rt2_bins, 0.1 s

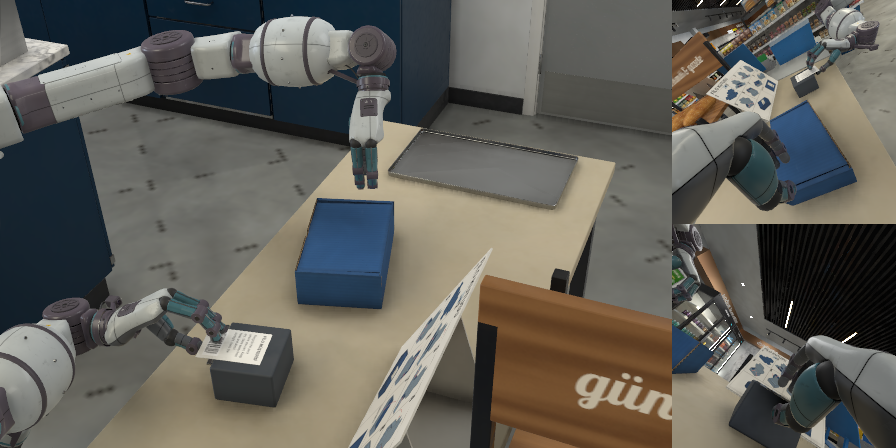R 733 -67 80, 87 0 -49, 49 1 87, 30, tips 22 33 154, 30 83 155, 5 83 154. L 917 387 153, 0 0 -100, -20 98 0, 30, tips 22 -33 153, 30 -83 155, 6 -84 155. Base. Camera 1236 -1097 1084, -21 80 -57, 97 22 -4

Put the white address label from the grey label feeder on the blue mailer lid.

0 128 128 128 128 128 128 193 128 130 128 128 127 128 128 127 128 128 128 128 128 128 128 191 128 128 128 128 128 128 128 128 128 128 128 128
